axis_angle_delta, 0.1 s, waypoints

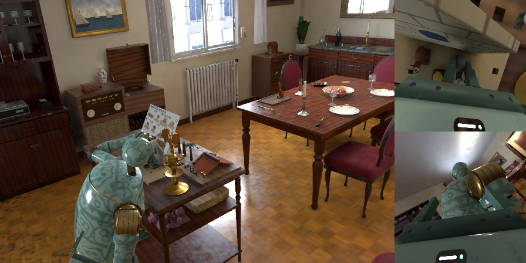R 47 -318 951, 48 72 51, 84 -20 -51, 110. L 322 534 828, 33 16 -93, 45 -89 0, 21. Base. Camera 294 -1429 1814, 15 91 -38, 98 -19 -7

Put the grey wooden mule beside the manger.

right position: 0.0 0.0 0.0; rotation: -0.60 0.56 0.57 0.3
left position: 0.1 0.0 -0.6; rotation: -0.97 0.20 -0.13 0.3; gripper: 0.0
base: 0.0 0.0 0.0
